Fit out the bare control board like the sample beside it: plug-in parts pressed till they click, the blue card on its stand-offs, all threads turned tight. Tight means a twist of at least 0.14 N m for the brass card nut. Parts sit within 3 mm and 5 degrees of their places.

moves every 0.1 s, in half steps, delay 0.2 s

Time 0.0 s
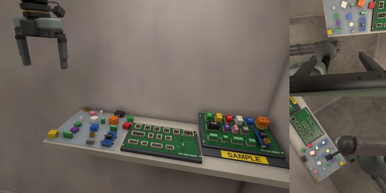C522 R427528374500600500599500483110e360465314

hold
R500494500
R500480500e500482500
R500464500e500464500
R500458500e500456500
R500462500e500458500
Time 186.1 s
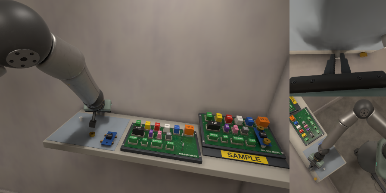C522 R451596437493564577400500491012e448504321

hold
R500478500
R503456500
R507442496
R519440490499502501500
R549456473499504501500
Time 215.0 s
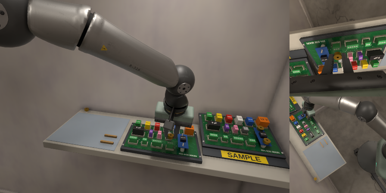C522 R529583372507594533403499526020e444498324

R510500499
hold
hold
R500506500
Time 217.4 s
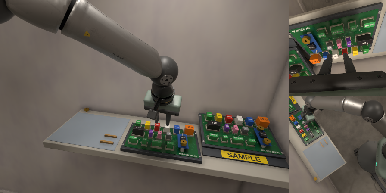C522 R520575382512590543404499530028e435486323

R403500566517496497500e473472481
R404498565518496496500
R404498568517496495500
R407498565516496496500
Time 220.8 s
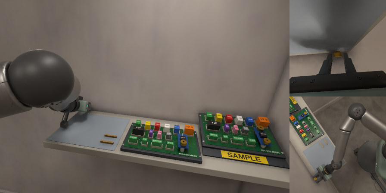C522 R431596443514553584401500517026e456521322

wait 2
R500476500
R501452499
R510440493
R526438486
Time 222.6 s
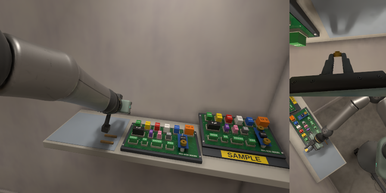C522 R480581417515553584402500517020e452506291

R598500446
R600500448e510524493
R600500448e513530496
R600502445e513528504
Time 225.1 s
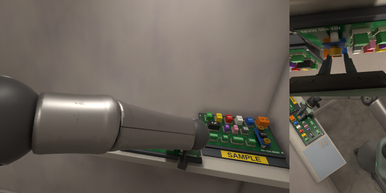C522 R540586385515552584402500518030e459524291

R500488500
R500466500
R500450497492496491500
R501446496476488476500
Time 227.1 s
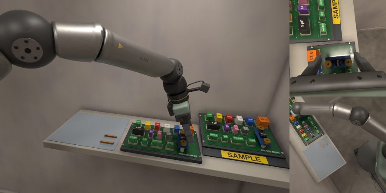C522 R544582375540592494482501402084e447506331

R500524500
hold
R500500500
hold
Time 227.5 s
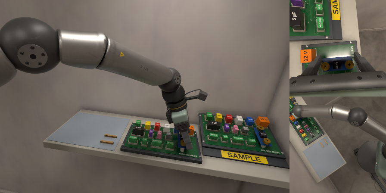C522 R544588375540591493483500401084e447509332

hold
R501498510
R497498520
R471500519
R446500516500500500500
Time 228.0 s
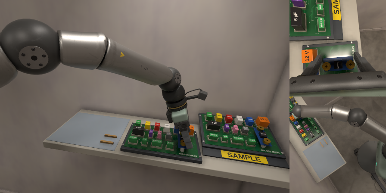C522 R544588376540591494483501401084e448509333

R452498505e480458491
R482498487
R526498478
R553500482
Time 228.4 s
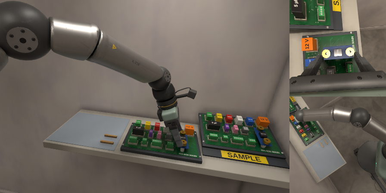C522 R536588377540591493483500401084e444503333

R545500498
R517500514
R476502524
R447500515
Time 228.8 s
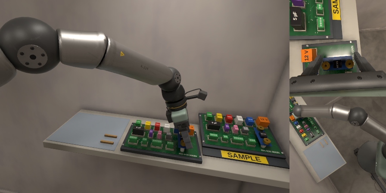C522 R544588376540592493483500401084e447509332

R450500503
R482498487
R526500478
R553502482
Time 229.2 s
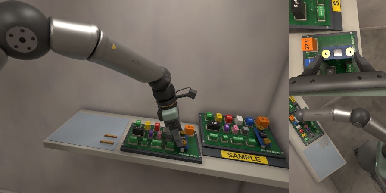C522 R536588377540591493483500401084e444503333

R545502498
R517500514
R474500522
R447500515
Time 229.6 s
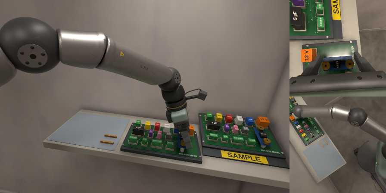C522 R544588376540592493483500401084e447509332

R453500503
R483498486e495478483
R524498479e514512483
R551500484
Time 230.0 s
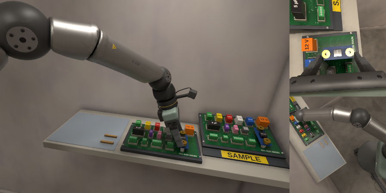C522 R536588377540591493483500401084e444503333

R545502498
R515502516
R474500525
R447500515
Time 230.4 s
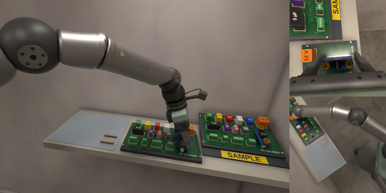C522 R544588376540592493483500401084e448509332

R453498503
R482498487
R524500479
R551502484
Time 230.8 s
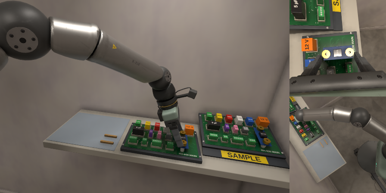C522 R536588377540591493483500401084e444503332

R544502496
R517502514
R476500524
R447500515
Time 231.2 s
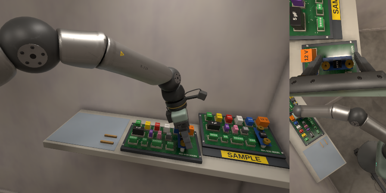C522 R544588375540591493483500401084e447509332

R452498502
R482498487
R524500479
R553502482
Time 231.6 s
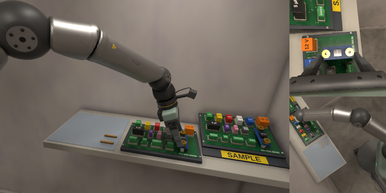C522 R536588377540591493483500401084e444503333

R545502498
R517502514
R474500522e491488506
R447498515
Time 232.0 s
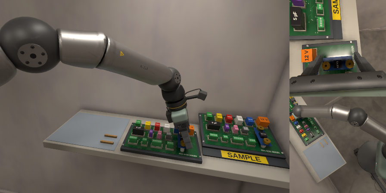C522 R544588376540592493483500401084e447509332

R453498503
R482498487
R524500485
R554500492
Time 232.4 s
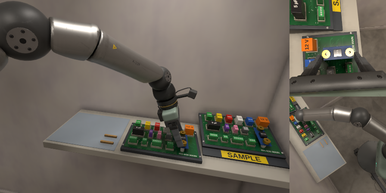C522 R536588377540591493483500401084e444503332

R544502494
R514502497
hold
hold
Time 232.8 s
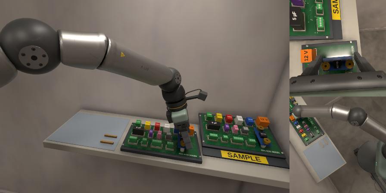C522 R544588375540592493483500401084e448509332

R503500509
R497498517
R470500518
R446500513
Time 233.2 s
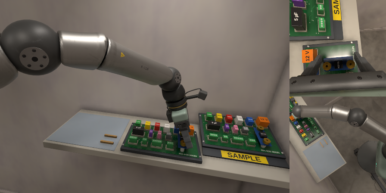C522 R544588376540591493483500401084e448510333

R453500503
R482500487
R523500478
R551500484
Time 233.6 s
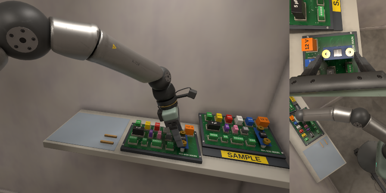C522 R536588377540591493483500401084e444503333

R547500497
R517500514
R473502524
R447500515
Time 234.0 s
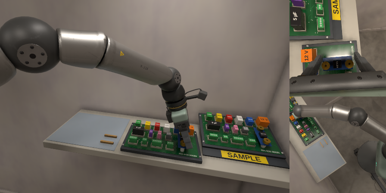C522 R544588376540592493483500401084e447509332

R453500503e480458491
R483498486e495478483
R524500476e513512487
R553500482e527544496
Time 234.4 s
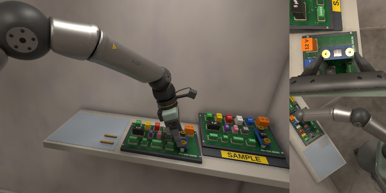C522 R536588377540591493483500401084e444503332

R545500498
R517500514
R474500525
R449500513
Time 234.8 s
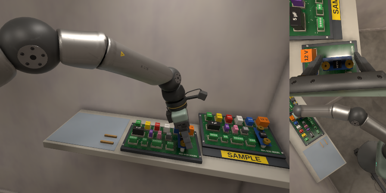C522 R544588375540592494483500401084e448509332

R452500502
R482500487
R524498479
R553500482
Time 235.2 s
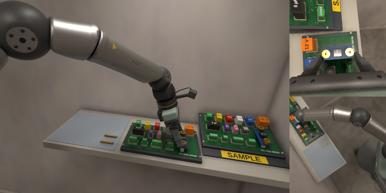C522 R536588377540591493483500401084e444503332

R544502496
R517502514
R476500524
R449500513
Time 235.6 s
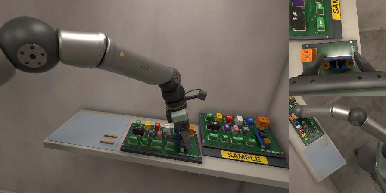C522 R544588376540592493483500401084e447509332

R452498502
R483498486
R526498478
R551502484
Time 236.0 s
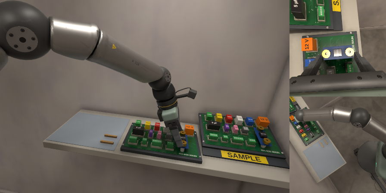C522 R536588377540591493483500401084e444503333

R544502496
R515502513
R474500522e493488507
R449498513e477456497
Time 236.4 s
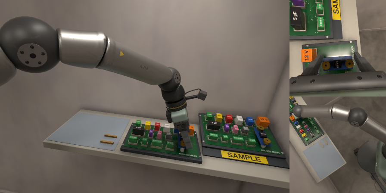C522 R544588376540592493483500401084e447509332

R455498502e479456493
R483498486e490476487
R524500476e512512489
R551502484e527544496
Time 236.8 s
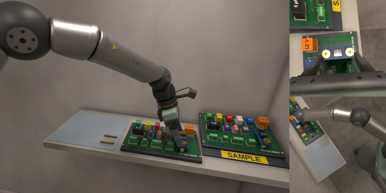C522 R537588378540591493483500401084e444503332

R545502498
R517502514
R473500524
R449498513
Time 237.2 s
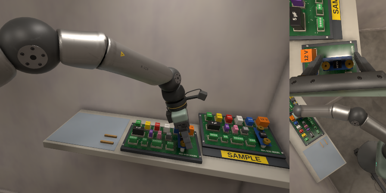C522 R544588376540592493483500401084e448509332

R452498502
R482498487
R527500482
R555502491
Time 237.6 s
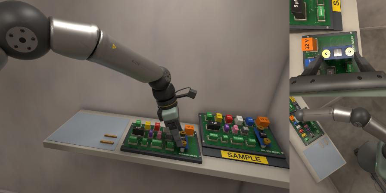C522 R536588377540591493483500401084e444503332

R544504494
hold
hold
hold
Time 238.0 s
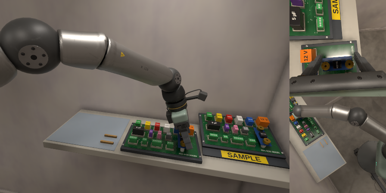C522 R544588375540592493483500401084e448509332

R503500509
R498498518
R471500519
R446500513
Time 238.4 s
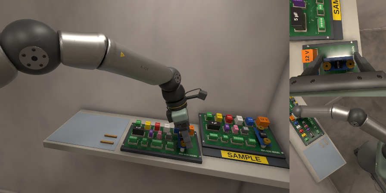C522 R544588377540591493483500401084e448510333

R450498503500500500500
R483498488
R526500478
R551502484
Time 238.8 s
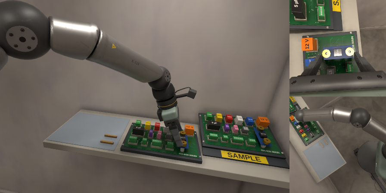C522 R536588377540591493483500401084e444503333

R544504499
R517504514
R473502524e491488506
R447500515
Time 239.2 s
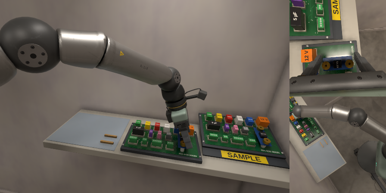C522 R544588376540591493483500402084e447509333

R452498505
R482498487
R523498478
R551500484
